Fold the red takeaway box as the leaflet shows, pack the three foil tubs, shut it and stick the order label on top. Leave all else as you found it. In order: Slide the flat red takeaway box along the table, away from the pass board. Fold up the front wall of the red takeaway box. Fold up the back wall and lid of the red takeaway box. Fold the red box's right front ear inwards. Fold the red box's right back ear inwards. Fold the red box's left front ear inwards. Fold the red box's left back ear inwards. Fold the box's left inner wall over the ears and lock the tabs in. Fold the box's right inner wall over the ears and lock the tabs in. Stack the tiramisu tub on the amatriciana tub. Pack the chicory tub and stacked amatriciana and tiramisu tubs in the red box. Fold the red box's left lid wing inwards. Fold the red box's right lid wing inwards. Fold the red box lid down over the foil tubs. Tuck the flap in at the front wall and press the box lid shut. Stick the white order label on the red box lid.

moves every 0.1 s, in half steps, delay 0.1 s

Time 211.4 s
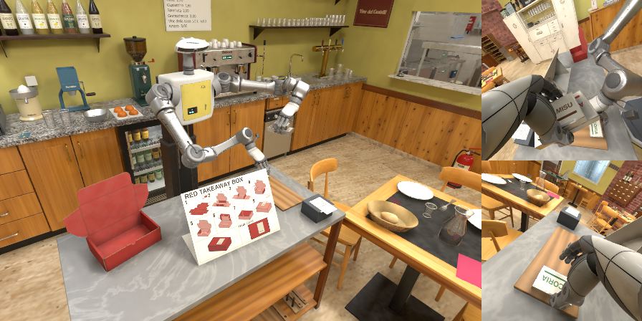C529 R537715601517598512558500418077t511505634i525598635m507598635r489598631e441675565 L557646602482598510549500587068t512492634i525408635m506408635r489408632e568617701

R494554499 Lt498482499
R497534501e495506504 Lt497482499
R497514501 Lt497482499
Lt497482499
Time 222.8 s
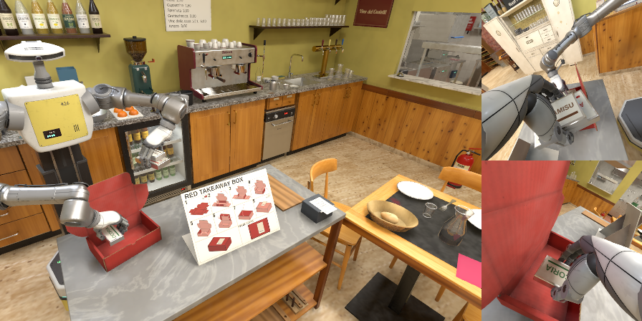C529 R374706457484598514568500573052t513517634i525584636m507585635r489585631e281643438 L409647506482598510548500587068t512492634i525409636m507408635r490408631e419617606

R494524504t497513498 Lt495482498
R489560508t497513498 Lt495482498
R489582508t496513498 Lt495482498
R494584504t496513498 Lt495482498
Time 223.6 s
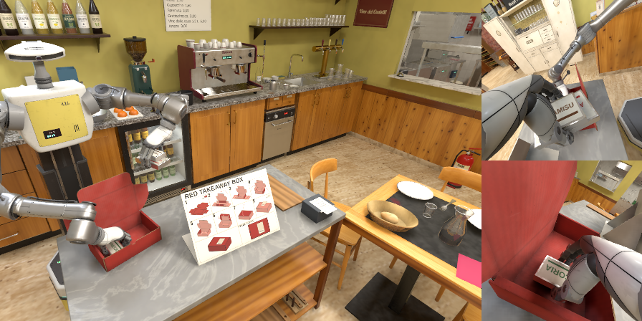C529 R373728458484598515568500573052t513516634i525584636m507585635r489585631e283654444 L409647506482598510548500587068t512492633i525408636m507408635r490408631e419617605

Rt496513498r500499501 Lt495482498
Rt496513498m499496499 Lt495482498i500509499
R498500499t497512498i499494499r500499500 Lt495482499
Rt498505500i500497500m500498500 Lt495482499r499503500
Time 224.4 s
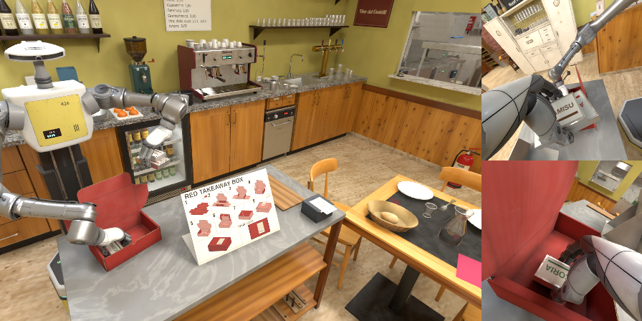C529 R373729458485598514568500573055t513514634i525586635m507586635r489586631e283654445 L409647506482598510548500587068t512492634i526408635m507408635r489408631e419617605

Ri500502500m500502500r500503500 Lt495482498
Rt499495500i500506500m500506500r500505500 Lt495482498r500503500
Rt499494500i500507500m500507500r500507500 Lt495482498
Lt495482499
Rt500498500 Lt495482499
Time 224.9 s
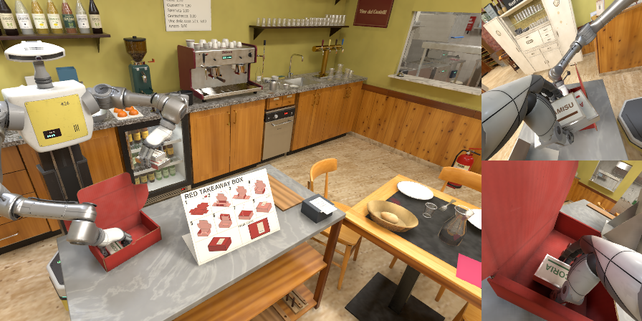C529 R373729458485598514568500573065t512510634i525591636m507591635r489591631e283655445 L409646506482598510548500587068t512492634i526408635m507408635r489408631e419617605

Lt495482498
Lt495482498
Lt495482498
Ri499500500m499500500 Lt495482498
Lt495482498
Lt495482498
Lt495482499i499509500
Lt495482499
Lt495482498
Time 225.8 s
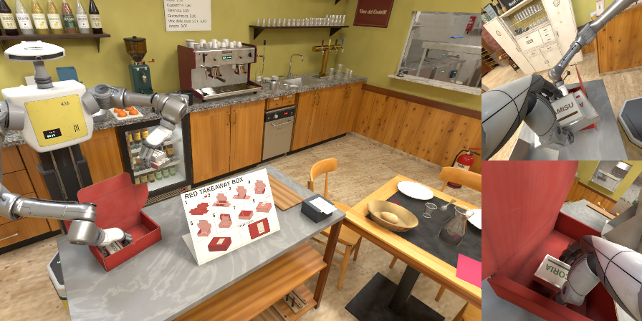C529 R373729458485598514568500573069t512508634i525594635m506593635r489594631e283655445 L409647506482598510548500587068t512492634i526408635m507408635r489408631e419617605

R496498503 Lt495481498
Lt495481498
Lt495482498r501503500
Lt495482498
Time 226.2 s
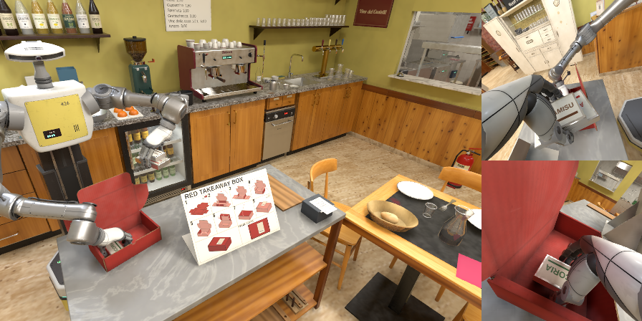C529 R373729458485598514568500573069t512508634i524594635m506593635r489594631e283655445 L409647506482598510548500587068t512492634i526408636m507408635r489408631e419617605

Lt495482498
R496484500e507488495 Lt495482498
R496442500 Lt495482498
R496402498 Lt495482498
R495386493500504500500 Lt495482498r500502500
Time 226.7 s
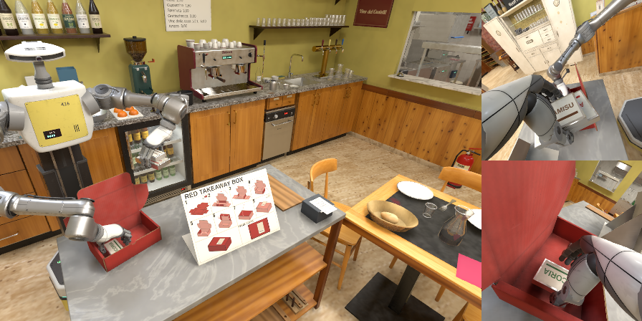C529 R373721458485598514568500573069t512508634i524594635m506593635r489594631e282652442 L409647505482598510548500587068t512492634i526408636m507408635r490408631e419617605

R491392482500514500500 Lt495482498
R486410466502526501500e465454467 Lt495482498
R482426452503534499500e456458467 Lt495482499
R475442447503538499500 Lt495482499
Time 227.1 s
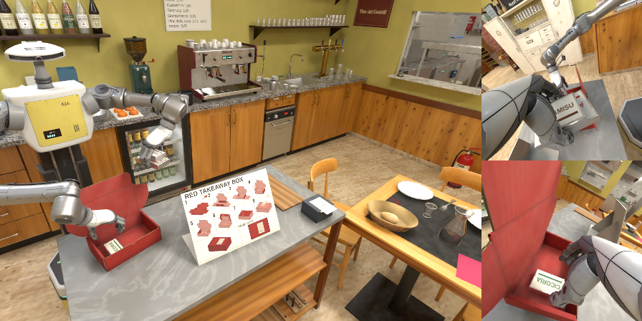C529 R371700453487598516578500563069t512508634i524594635m506593635r489594631e275641435 L409646506482598510548500587068t512492633i526408636m507408635r490408631e419617605

R471454447502538501500 L493506492500502500500t495482499
R466466449504538502500 L483538467500508500500t495481498
R460476450504538500500 L476570441500514500500t495481498
R456484450504538500500 L474582428501516498500t495481498
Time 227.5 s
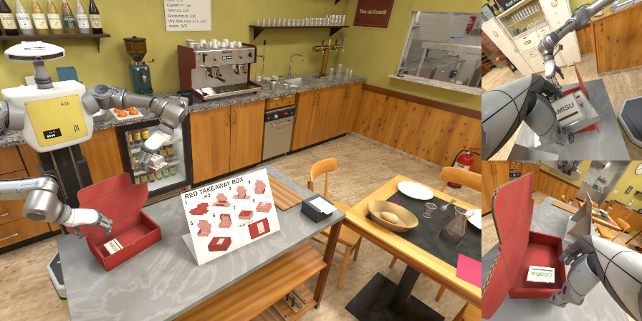C529 R365691442491597521592500538069t512508634i524594635m506593635r489594631e262635429 L407652501482598511552500585068t512492634i526408636m507408635r490408631e419619602

R454488450504538500500 L471582429501516498500t495482498
R452490453504538500500 L471582434498516499500t495482498
R453490456504538502500 L472584436498516499500t495482498
R453490456504538502500 L469586442498514499500t495482498e471540425
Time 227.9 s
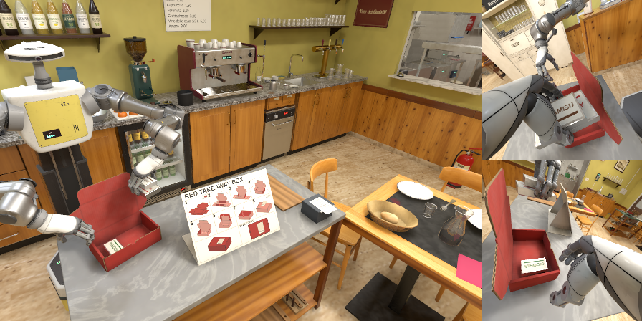C529 R356689431498597525599499511069t512508634i524594635m506593635r489594631e246633426 L402671486483598513562500579068t512492634i526408636m507408635r490407631e415630585

R460490459504534500500 L466590449499512497500t496482498e469540433
R475494478 L463594463499508497500t496482498e469548451
L460598477498504499500t496482499e470554467
R500498504499500502500 L459600488t496482499e472554477
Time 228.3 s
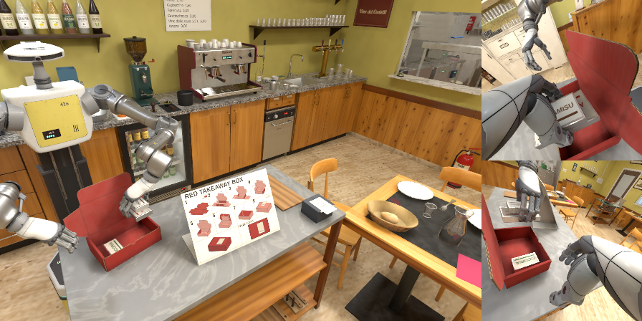C529 R349688424503596528600499492069t512508634i524594635m506593635r489594631e236631426 L394691476484598515568500574068t512492633i526408636m507408635r490407631e409639572

L462588496t496482499e475548487
R500498504 L475550501t496482498
Lt496482498
Lt496482498
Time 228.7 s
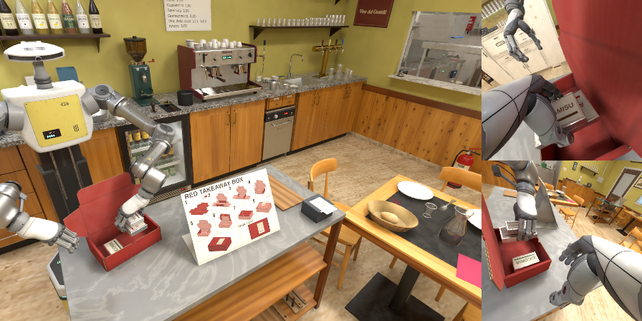C529 R349688424502596527600500492069t512508634i524594635m506593635r489594631e236631426 L388706474484598514568500573068t512492634i526408636m507408635r490407631e404648570

Lt496482498
Lt496482498
Lt496482499
R501498503 L503496504t496482499r499503500
R502498505 L504496506t496482499
R502498505 Lt496481498
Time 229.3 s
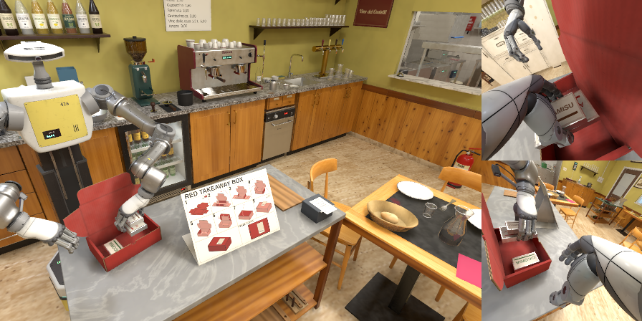C529 R349688424502596527600500492069t512508634i524594635m506593635r489594631e236631425 L388706474484598514568500573068t512492634i526408636m507408635r489408631e405648570

Lt496481498
Lt496481498
Lt496482498
L497516505t496482498
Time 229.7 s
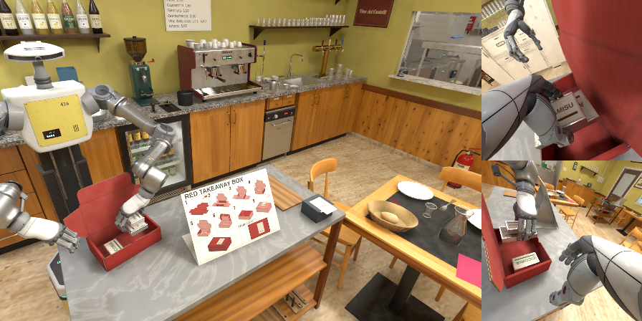C529 R350688424502596527600500492069t512508634i524594635m506593635r489594631e236631426 L388706475484598514568500573068t512492634i526408636m507408635r489408631e405648570

L493552510t496482498
L492578512t496482499
L496584507t496482499
L500572504t496482499
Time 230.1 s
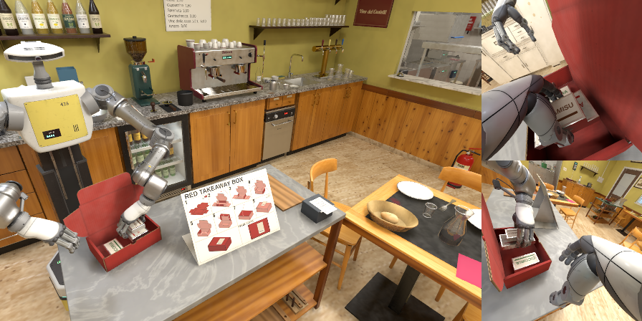C529 R350688424502596527600500492069t512508634i524594635m506593635r489594631e236631426 L388719476484598514568500573068t512492634i526408636m507408635r489408631e402653571

L499550502t496481498
L499526502t496481498
L498508504t496481498r501503500
Lt496482498
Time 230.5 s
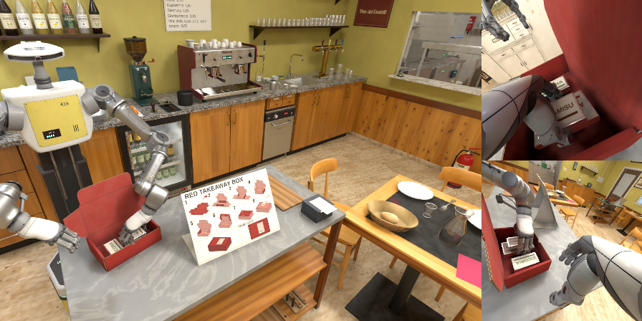C529 R350688424502596527600500492069t512508634i524594635m506593635r489594631e236631426 L387729476484598514568500573068t512492634i526408636m507408635r489408631e398659568

Lt496482498
Lt496482498
Lt498491500i500504500m500503500r500501500
Lt500500501i499500500m500500501r499500500
Lt500501500i500499500m500499500r500499500
Lr500499500
L501500503t500500499i500499500m500499499r500499500
Li500499500m500499500r500499500
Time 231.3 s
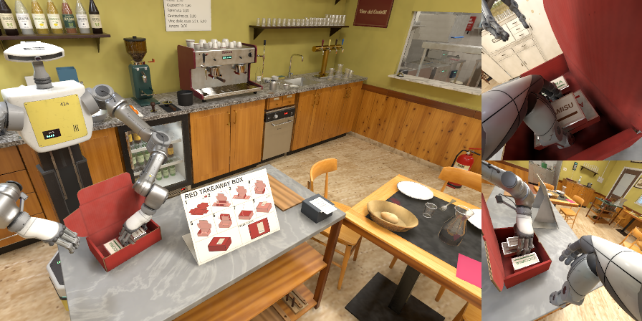C529 R350688424502596527600500492069t512508634i524594635m506593635r489594631e236631426 L387729476485598514568500573072t511494634i526406636m507406635r489406631e398659569

Lt499504500i500495500m500495500r500495500
Lt499507501i500491500m500491500r500491500
Lr500493500
Lt500502500i499497500
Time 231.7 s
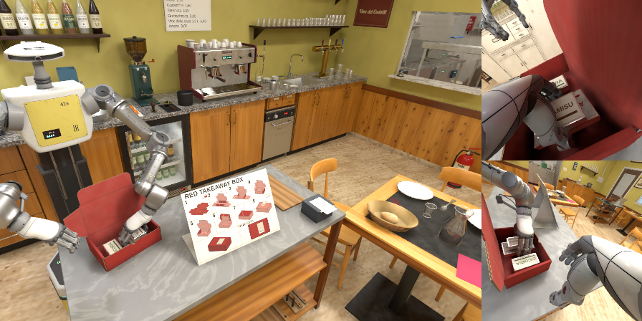C529 R350688424502596527600500492069t512508634i524594635m506593635r489594631e236631426 L388729476484598514568500573085t510500634i526399636m507400635r489399632e398659569

Lm499497500
hold
Lm499499500r499500500
hold
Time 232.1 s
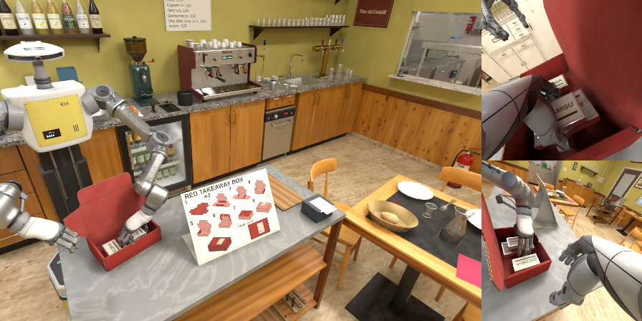C529 R350688424502596527600500492069t512508634i524594635m506593635r489594631e236631426 L388729476485598514568500573087t510500634i525398636m506396635r489398632e398659569

hold
R479502510505516498500r500497500
R457506518509530496500t500505500i500498500m500499500e442500504 Lm500501500
R444506521512534495500t500501500i500499500r500499500
R445506524512534495500t500502500i500499500r500499500 L496498503
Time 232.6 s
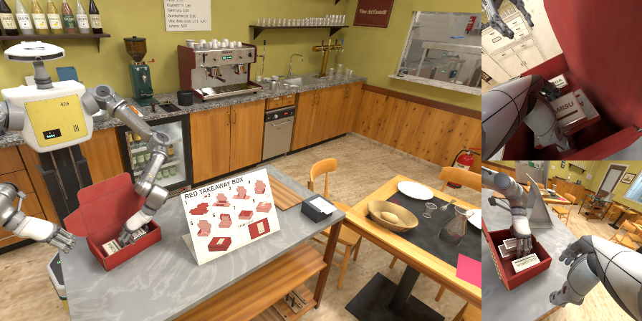C529 R344689427508595531598499478066t512510634i524593635m506593635r489592631e230631426 L388729476484598514568500573087t510500634i525398636m506397635r488398632e398659569

R450508524513536496500t500507500i500496500m500497500 L498508504
R451510525514534494500t500501500i500499500m501500500 L501516503m501501500
R453512526514534494500t500499500m500499500 L501512503
R452516527515534492500 L500512504
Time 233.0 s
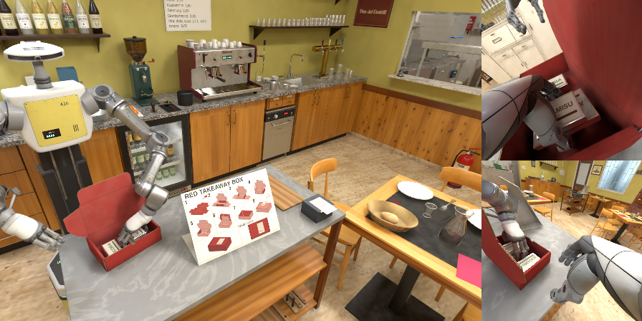C529 R334691432521591536589498454061t512513634i524590635m507592635r489591631e214634430 L387730476484598513568501573086t510500634i525398636m507398634r489398631e397660568

R458518530516532490500 Lm499500501
R460520534515530488500 Lr499499500
R465524538516530486500
R467526542517528484500 Lm499500502
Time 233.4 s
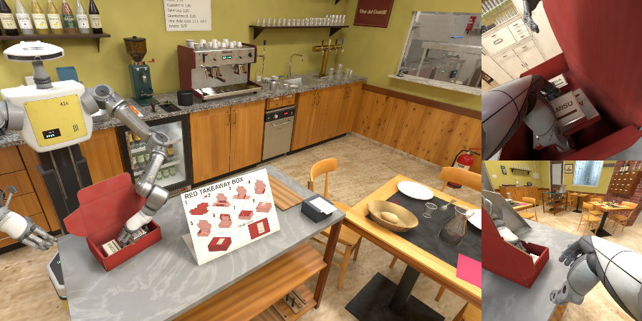C529 R325694438537584539575498434064t512511634i524591635m506591635r489591631e201643438 L387730476484598512568502573086t510500633i525398636m507398634r489398631e397660568

R471528544518528482500
R475528545519528480500 Lm498500502
R475530548517528480500
R484528553516526481500
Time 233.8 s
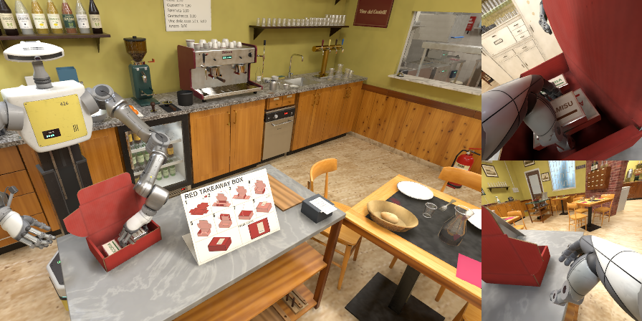C529 R320699447556573540559498419064t512511634i524591635m506591635r489591631e189661453 L387730476484598512568502573086t510500633i525398636m507398635r488397631e397660568

R509522565512526486500e509608606 Lt500499501m498499502
R535514572506524492500e541608600 Lm498499502
R531506549504516497500
R515502519
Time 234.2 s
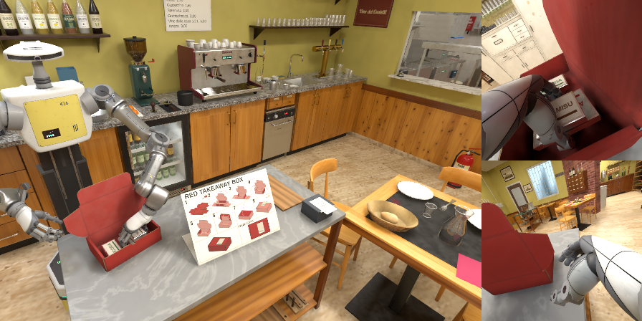C529 R323703460569564533544500410064t512511634i524591635m506591635r489591631e190684476 L387730476484598512568502573086t510500634i525398636m507398635r488397631e397660568

Lt500498500i500501500m499501500
Lt500493501i500504501m499503500
Lt500486501i500508501m499505500
Lt500485501
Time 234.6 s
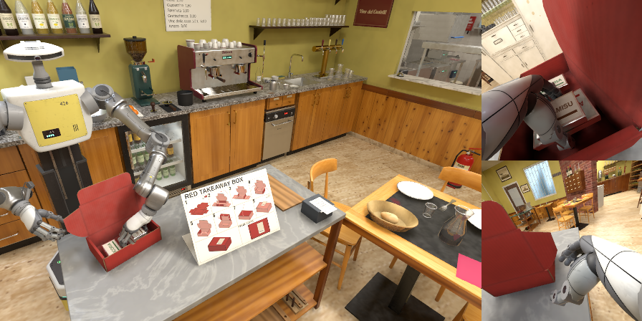C529 R324703461569565533543500409064t512511634i524591635m506591635r489591631e192687479 L387730476484598513568502573084t510499634i525400636m507398635r488397631e397660568

R512498504 Lt500487500
R532500507 Lt500490500r500507500
R547500499 Lt499497500i500498500m499504501
R550498485 Lt499505499i500494499m499503501
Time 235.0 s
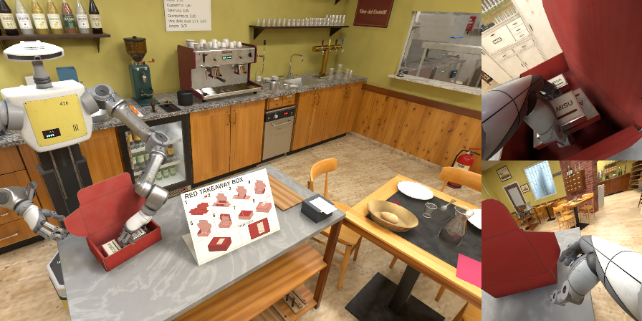C529 R328703461569564533543500410064t512511634i524591635m506591635r489591631e195688479 L387730476484598513568501573077t511494635i525405637m507398635r488400631e397660568

R550498476 Lr500504500
R552498477i501500500 Lm499502501
R554498487500498500500e553504471 Li500498500m499499501r500495500
R556498500500492500500i502504500e551498466 Li500499500
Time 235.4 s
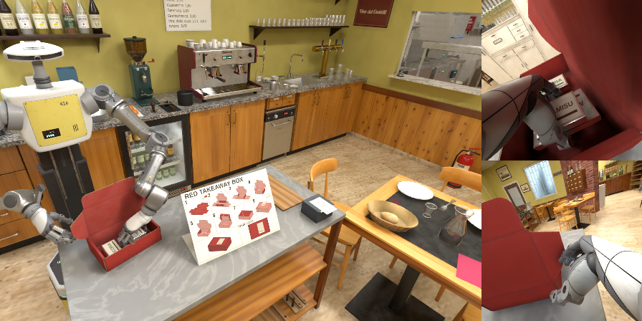C529 R339703456569565533543501410062t512511634i524588635m506591635r489591631e206691474 L387730475484598513568502573082t511498634i525399636m507400635r488403631e397660568

R554498517498484499500e548490464
R549496532498476499500i502505500
R536498543500474500500i502505500
R521498551500480500500
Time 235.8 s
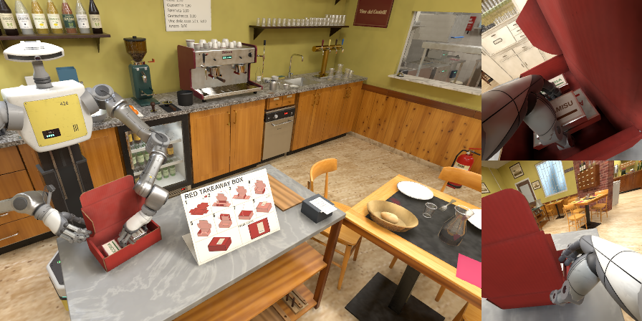C529 R349703461564564541554500416065t512511634i525592635m506591635r489591631e216689467 L387730475484598513568502573083t511497634i525399636m507399635r488398631e397660568

R506500555500484500500
R493498557500482500500i500498500
R482500554500482500500
R471500548500486500500i500496501
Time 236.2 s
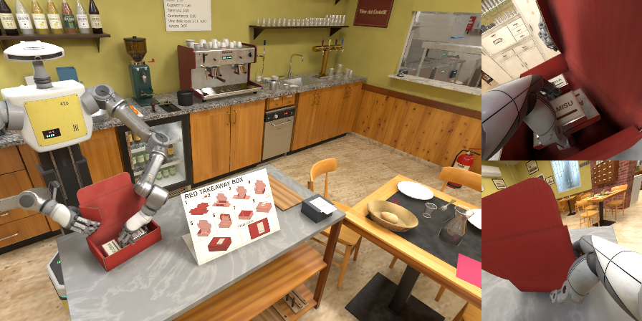C529 R350703472558565549564500424066t512511634i526595635m506592635r489591631e217688464 L387730475484598513568501573083t511497634i525399636m507399635r488398631e397660568

R474500538500490500500i499497501
R486500522i499498500r500498500
Rm501496500r500496500
R500500504502500501500m501495500r500495500
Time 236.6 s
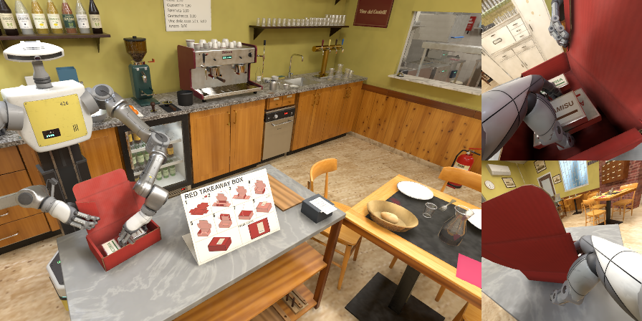C529 R346703478556565552569499427066t512511634i525592636m506594635r489595631e213687465 L387730476484598513568501573083t511498634i525399636m508398635r489398631e397660568

Rm501494500r500494500
Rr500493500
Ri500498500m500494500
R504500497m500494500r500493500
R514500473502504501500m500494500r500493500
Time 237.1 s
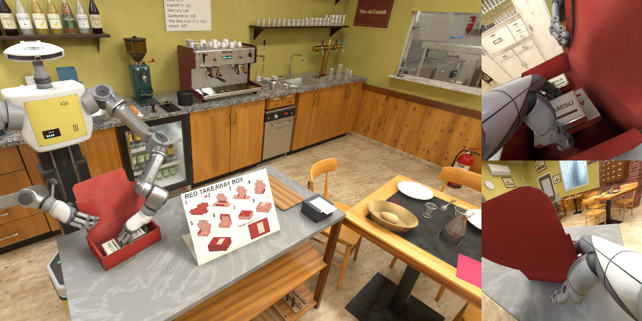C529 R346703478556564552568499427065t512511634i525591635m507593636r489594631e213687465 L387730476484598513568501573084t511498634i525399636m508398635r489398631e397660568

R517500444502508501500m500494499r500493500
R499500423i500501500m500496499e494464459
R479498413497500501500m500499499r500502500 L500500504
R469496410495492504500m500503500r500505500 L500460504e517476506
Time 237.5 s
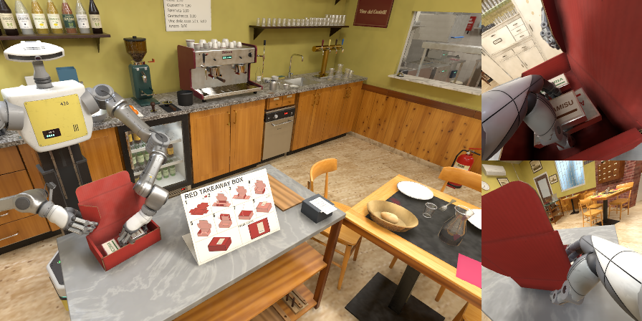C529 R347703468557564551566500425062t512511634i525591635m507587635r489587631e214683460 L387730476484598513568502573084t511498634i525399636m508398635r488398631e397660568

R476492416493484510500m500504501 L500414504t500502500
R496488433488478514500 L504388505501498498500
R510488458486480513500m500502500 L504412506500496500500t500501500
R509492482 L504458506
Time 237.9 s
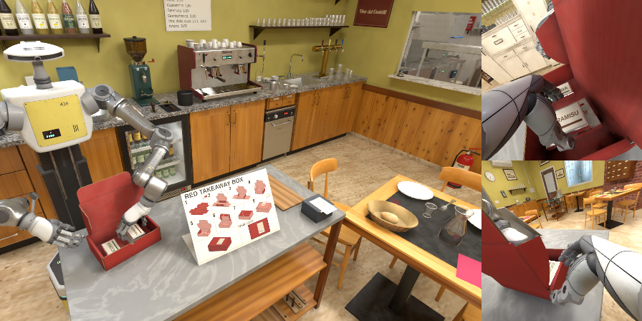C529 R343703450547570553574501433064t512511634i525591635m507590636r489591631e211663443 L388715476485598514567500574086t510500634i525399636m506398636r488398631e403653571

L500490504
R498498504499500502500
R498498504
hold
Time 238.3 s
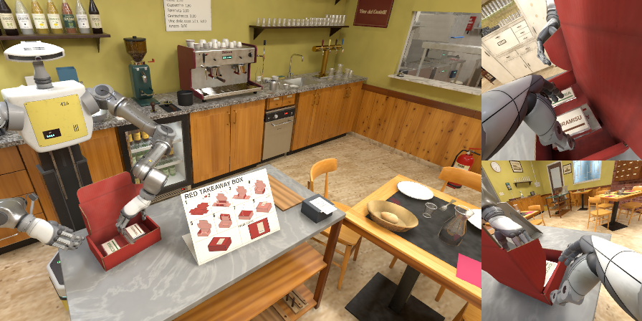C529 R344702448543573553577502436064t512511634i525591635m507591635r489591631e213658439 L388710476485598514567500575086t510500634i525399636m506398636r488398631e404651572

R501498503 L501498503
R502498496499498502500 L499490502
R505496491496496503500 L501480503
R512494481492488507500 L521458511500488500500
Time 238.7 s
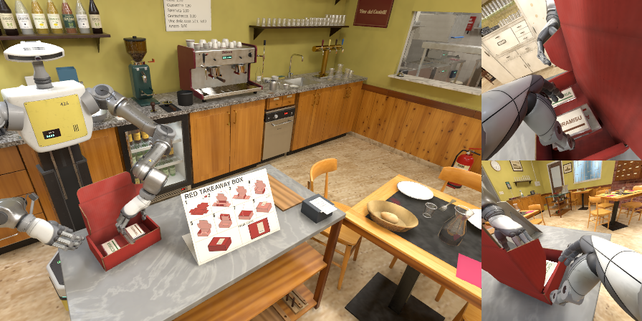C529 R344702447542574553577502437064t512511634i525591635m507591635r489591631e214657439 L388709476484598514567500575086t510500634i525399636m506398636r488398631e404651572

R522494475487480512500 L546436524500474500500
R526490475485476512500 L561432534500466500500
R527492482483474511500 L563442539501462503500
R527492487482474509500 L560454542501462503500
